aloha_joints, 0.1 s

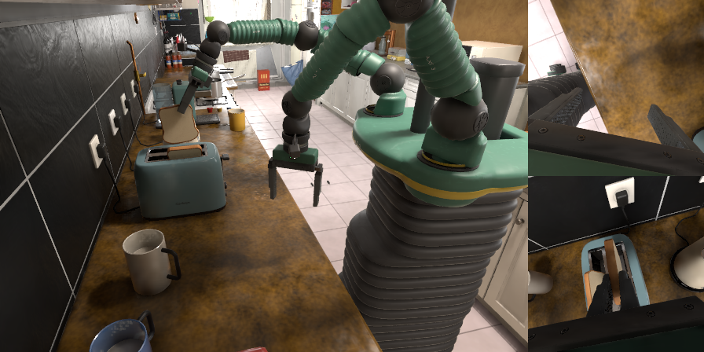R joints 35 63 77 64 110 -60 -159, 742 -197 349, 52 10 -85, 14 -99 -3, 13. L joints 24 35 46 122 -41 39 115, 415 108 173, 0 1 -100, 91 -41 0, 110. Torso joints 898. Base. Camera 542 876 646, -5 -88 -46, -100 7 -2
[0.423, 0.604, 0.796, 2.135, -0.710, 0.683, 2.005, 1.00, 0.609, 1.107, 1.350, 1.108, 1.922, -1.055, -2.781, 0.11, 0.898, 0.000, 0.000, 0.000]

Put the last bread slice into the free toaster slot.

[0.424, 0.602, 0.797, 2.138, -0.708, 0.682, 2.006, 1.00, 0.536, 1.134, 1.324, 1.000, 1.902, -1.078, -2.825, 0.11, 0.898, 0.000, 0.000, 0.000]
